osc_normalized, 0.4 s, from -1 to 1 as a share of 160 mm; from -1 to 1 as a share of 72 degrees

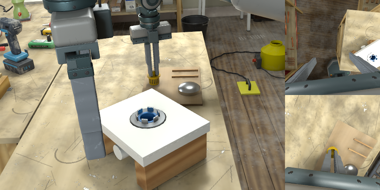R 496 -622 55, 0 0 -100, -100 -3 0, 11. L 710 52 331, 0 0 -100, 0 -100 0, 128. Base. Camera 695 496 613, -12 -86 -50, -98 18 -8

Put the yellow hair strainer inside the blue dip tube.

[0.002, 0.000, 0.053, 0.000, 0.000, 0.000, 0.87, 0.000, 0.000, 0.000, 0.000, 0.000, 0.000, -1.00, 0.000, 0.000, 0.000]
